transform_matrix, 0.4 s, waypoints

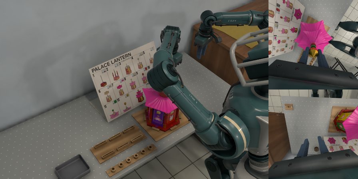R 441 -200 276, 0 0 -100, -11 99 0, 32. L 438 72 310, 0 0 -100, -100 -6 0, 28. Base. Camera -202 918 1175, 52 -52 -68, -69 -72 2
right matrix: -0.994 -0.109 -0.001 0.441 -0.109 0.994 -0.004 -0.200 0.001 -0.003 -1.000 0.276; gripper: 0.032
left matrix: 0.060 -0.998 0.003 0.438 -0.998 -0.060 0.002 0.072 -0.002 -0.003 -1.000 0.310; gripper: 0.028
base: 0.000 0.000 0.000

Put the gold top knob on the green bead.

right matrix: -0.994 -0.110 -0.001 0.441 -0.110 0.994 -0.004 -0.199 0.001 -0.004 -1.000 0.276
left matrix: 0.060 -0.998 0.003 0.438 -0.998 -0.060 0.002 0.073 -0.002 -0.003 -1.000 0.305; gripper: 0.000
